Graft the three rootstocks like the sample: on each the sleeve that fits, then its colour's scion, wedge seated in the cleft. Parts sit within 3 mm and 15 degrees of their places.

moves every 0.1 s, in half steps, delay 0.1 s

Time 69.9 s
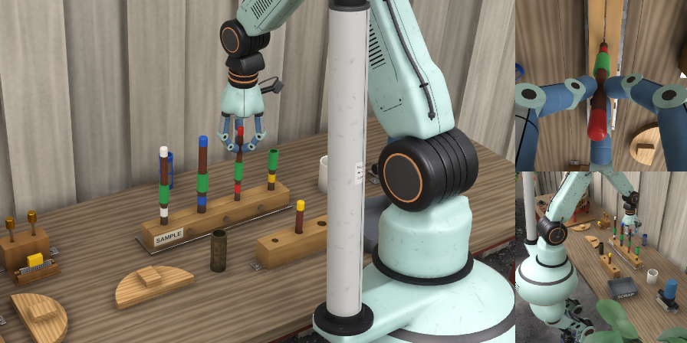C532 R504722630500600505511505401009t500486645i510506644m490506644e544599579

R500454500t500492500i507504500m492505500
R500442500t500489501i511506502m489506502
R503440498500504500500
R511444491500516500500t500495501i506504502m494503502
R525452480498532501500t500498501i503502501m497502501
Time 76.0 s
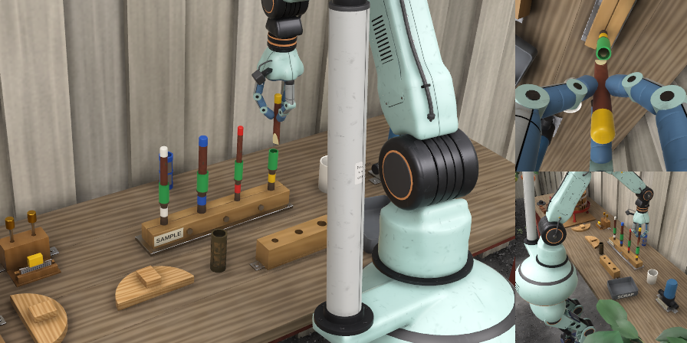C532 R522709644500600500451500587009t500488646i511507646m489506646e553596580

hold
hold
R500502500
R500506500498500501500
R500510500
R501512502500500503500
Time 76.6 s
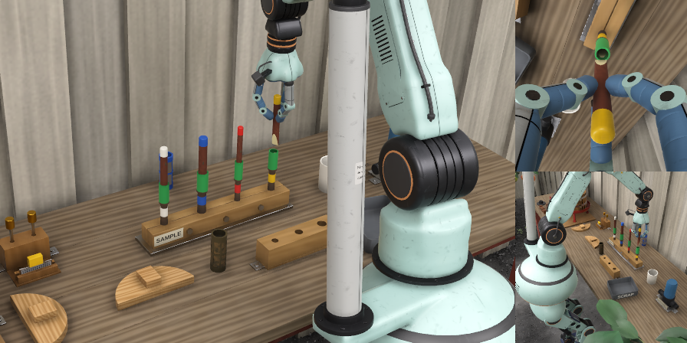C532 R522710643500600500451500587009t500488646i511507646m489506646e553597581

R500512500500500503500
R500512500500500503500
R500512500500500503500
R500510500
R500510500
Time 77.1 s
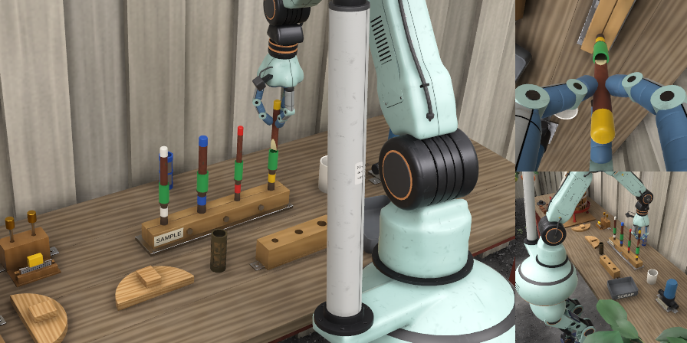C532 R522713644497600499451499587009t500488646i511507646m489506646e553598582

R500512500
R500512500
R500510500
R500510500
R500512500i482489487m519490487
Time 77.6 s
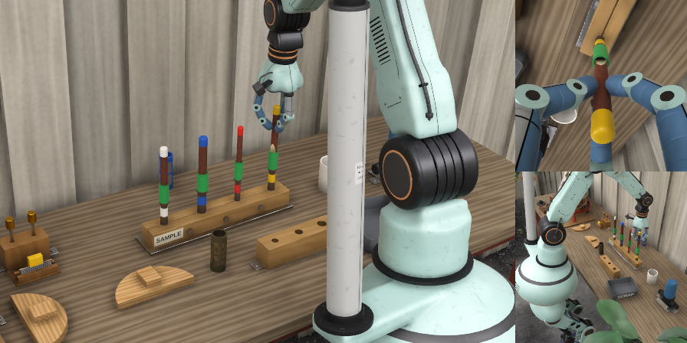C532 R522716644497600500451499587009t500488646i511507646m489506646e552599584

R500512500
R500510500
R500510500
R500512500
R500512500
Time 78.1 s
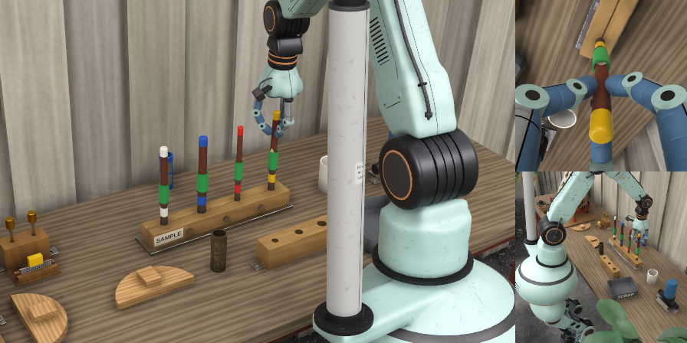C532 R522719644497600499451499587009t500488646i511506646m490506646e552600585

R500510500
R500510500
R500512500
R500510500
hold
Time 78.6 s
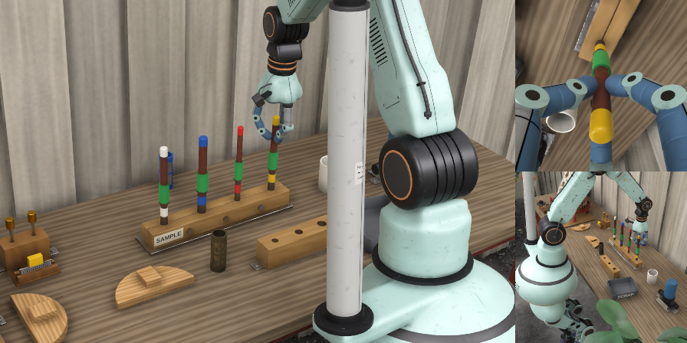C532 R522722644497600500451499587009t500488646i511506646m490506646e551601587

R500500500
hold
hold
Ri482490488m518490488
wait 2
Rt500508496i488493493m512493493
Rt500502499i497498499m503498499
Rt500499500i501501500m499501500
Rt500497500i503502500m497502500
Rt500496500i503502500m497502500
